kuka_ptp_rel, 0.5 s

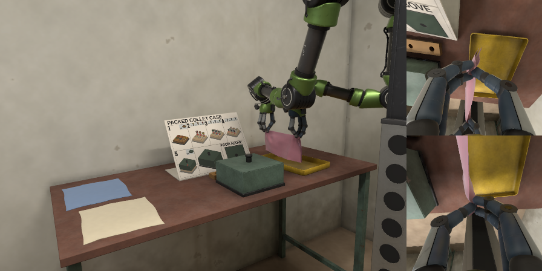R joints -32 -8 114 32 -85 126, 357 14 182, -1 -4 -100, -1 -100 4, 0, tips 0 -5 142, 12 6 145, -12 7 145. L joints -17 18 84 36 -89 110, 552 12 182, 0 3 -100, -1 -100 -3, 0, tips 0 3 141, 12 -9 144, -12 -7 144. Torso joints 832. Base. Camera -539 1105 474, 82 -53 -20, -55 -84 -4

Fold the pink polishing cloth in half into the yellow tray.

R: PTP_REL {A1 -0.36, A2 -0.31, A3 -6.56, A4 0.55, A5 6.00, A6 -3.38}
L: PTP_REL {A1 0.31, A2 -0.09, A3 -6.65, A4 0.44, A5 5.22, A6 -4.29}
